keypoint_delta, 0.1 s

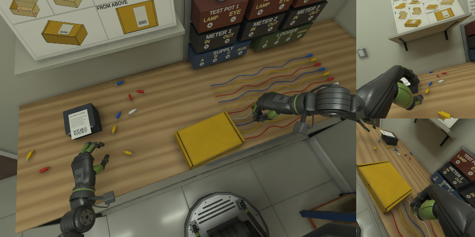R 275 583 275, -7 100 -7, -73 0 68, 0, tips 14 43 124, 22 53 126, 4 52 125, -12 51 121, -28 53 109. L -274 623 168, 15 73 67, 44 55 -71, 30, tips 15 -24 124, 24 -69 125, 6 -69 125, -10 -40 66, -22 -39 59. Base. Camera 1539, -1 90 43, 100 1 0

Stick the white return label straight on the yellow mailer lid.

R500500500504500496497500503t500503499i500498499m500499500r500500500l500500500 L481515494439488527450478511t500500499i500501500m500500500r500500500l500500500 B500500500
